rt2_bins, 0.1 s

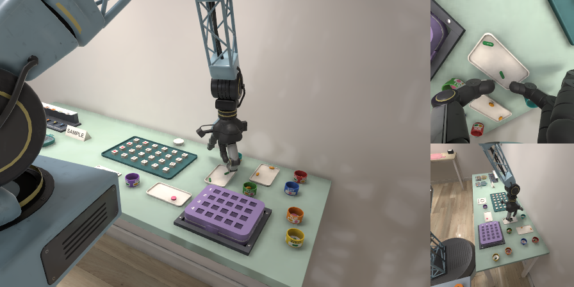R 714 -167 42, 5 -8 -100, 84 54 0, 26, tips 0 -26 158, 30 123 159, 0 23 160, -30 124 157. Camera -148 -350 552, 87 23 -44, 29 -96 6

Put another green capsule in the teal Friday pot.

0 128 128 128 128 128 128 212 128 128 128 128 128 128 128 128 128 128 128 128
